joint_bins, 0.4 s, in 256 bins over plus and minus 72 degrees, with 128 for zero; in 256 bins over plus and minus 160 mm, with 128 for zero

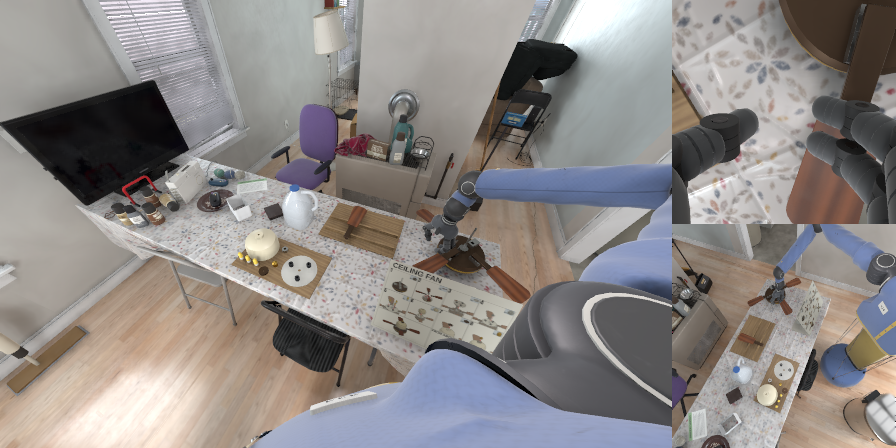R joints 79 85 -108 105 -56 -17 -85, 558 -700 900, 14 -10 -98, -97 -22 -12, 39, tips 0 -31 176, 15 30 178, -15 29 178. Torso joints 883. Base. Head -23 46. Camera 128 -42 1700, 64 -27 -72, -39 -92 -1

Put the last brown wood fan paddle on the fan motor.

123 120 128 137 143 98 123 46 128 130 128 128 127 128 128 127 128 128 128 128 128 128 128
